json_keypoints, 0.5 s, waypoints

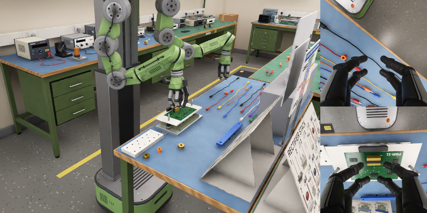R 350 -49 902, 16 0 -99, 1 100 0, 45, tips 18 -30 147, 18 31 147, -18 15 144, -18 -16 143. L 315 560 886, 0 0 -100, -59 81 0, 29, tips 19 23 146, 18 -22 147, -18 -22 146, -18 23 146. Base. Camera 978 -1106 1472, -52 74 -43, 81 59 3
{"right": {"points": [330.8, -49.4, 1020.3, 349.4, -81.4, 901.7, 349.9, -16.9, 901.9], "thumb": [18.4, -29.8, 147.1], "index": [18.4, 30.7, 147.1], "middle": [-18.4, 15.4, 143.6], "ring": [-18.4, -16.3, 143.3]}, "left": {"points": [315.1, 560.0, 1005.9, 300.1, 579.5, 885.9, 329.0, 540.1, 885.8], "thumb": [18.7, 22.6, 146.2], "index": [18.4, -22.2, 146.6], "middle": [-18.4, -22.4, 146.2], "ring": [-18.4, 22.9, 146.3]}, "base": [0.0, 0.0, 0.000]}

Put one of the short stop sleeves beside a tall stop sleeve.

{"right": {"points": [412.0, -128.4, 1035.5, 419.7, -161.7, 915.3, 436.8, -94.5, 917.9], "thumb": [18.4, -33.0, 147.1], "index": [18.4, 32.6, 146.0], "middle": [-18.4, 31.8, 146.3], "ring": [-18.4, -31.6, 146.0]}, "left": {"points": [391.3, 495.8, 962.0, 374.3, 513.3, 841.9, 409.4, 477.6, 842.1], "thumb": [18.7, 22.6, 145.9], "index": [18.4, -22.3, 145.8], "middle": [-18.4, -22.3, 146.3], "ring": [-18.4, 22.6, 145.9]}, "base": [0.3, 0.1, 0.000]}
